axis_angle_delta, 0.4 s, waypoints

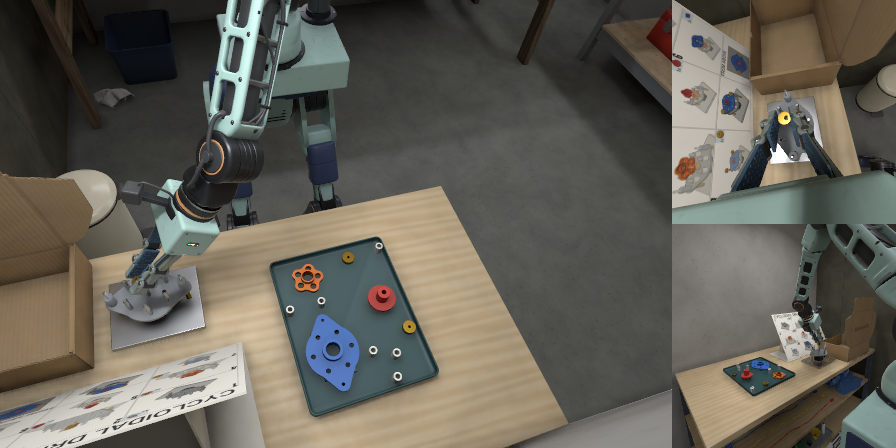R 522 -313 133, 10 -63 -77, -99 -15 0, 20. Base. Camera 905 -142 806, -51 21 -83, 27 96 8

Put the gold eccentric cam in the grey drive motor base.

position: 0.0 0.0 -1.1; rotation: 0.88 -0.44 0.18 0.1; gripper: 0.0
base: 0.0 0.0 0.0
